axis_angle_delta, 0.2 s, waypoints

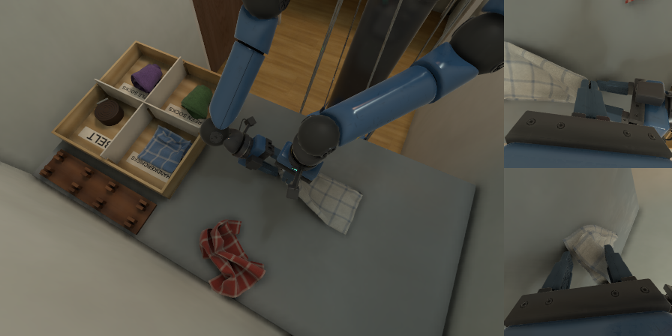R 392 -84 44, -22 78 -59, -45 45 77, 55. L 431 -46 99, 8 -14 -99, 0 -99 14, 2. Base. Camera 664 9 731, -30 -22 -93, -50 86 -4

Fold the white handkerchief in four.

right position: 0.4 -0.2 0.1; rotation: -0.98 0.04 0.17 0.2
left position: 0.0 -0.1 0.2; gripper: 0.0
